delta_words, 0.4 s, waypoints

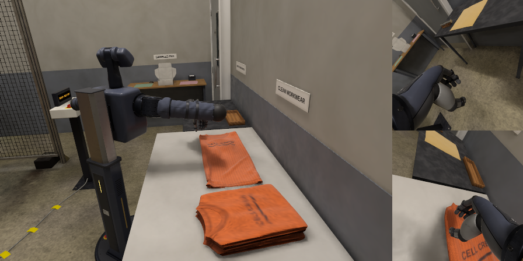R -15 590 1580, 0 100 0, 52 0 85, 36, tips 15 21 125, 21 73 126, 4 72 125, -13 72 122, -28 75 109. L -502 591 1880, 0 100 0, -52 0 -85, 36, tips 15 -21 124, 21 -72 125, 4 -72 125, -13 -73 121, -28 -74 109. Base. Camera 1499, -2 36 93, 100 5 0

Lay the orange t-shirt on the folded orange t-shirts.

R right 1 down 2 away 3 tipaway 0 open 1t500500500i500501499r500500500l500500500 L right 1 down 2 away 2 tipaway 0 open 1t500501500i500499500m500499501r500500500l500500500 B594500500
